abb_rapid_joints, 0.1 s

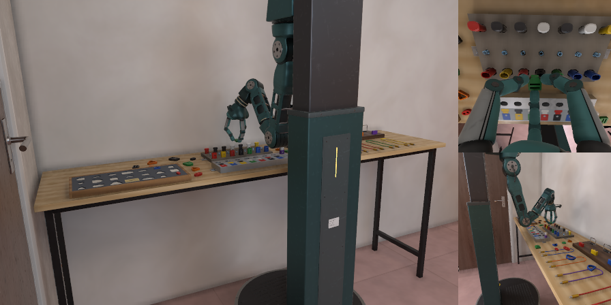R joints 2 7 135 36 -110 143, 401 52 95, 8 0 -100, -55 -84 -5, 25, tips 0 -20 153, 18 11 153, -18 11 153. Torso joints 615. Base. Camera -1042 831 426, 87 -44 -24, -46 -89 -3
MoveAbsJ [1.8,7.2,135.4,36.0,-110.0,142.8], vmax, fine, tool0;
g_MoveTo 25.0;
Set_thumb [0.0,-20.0,152.8];
Set_index [18.3,10.6,152.9];
Set_middle [-18.4,10.6,152.9];
Set_torso [614.9];
Set_base [0.0,0.0,0.0];

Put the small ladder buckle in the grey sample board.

MoveAbsJ [-9.2,10.7,129.6,38.8,-109.8,138.8], vmax, fine, tool0;
g_MoveTo 10.2;
Set_thumb [0.0,-18.2,152.4];
Set_index [15.5,9.7,152.1];
Set_middle [-15.5,9.7,152.0];
Set_base [0.1,0.0,0.0];
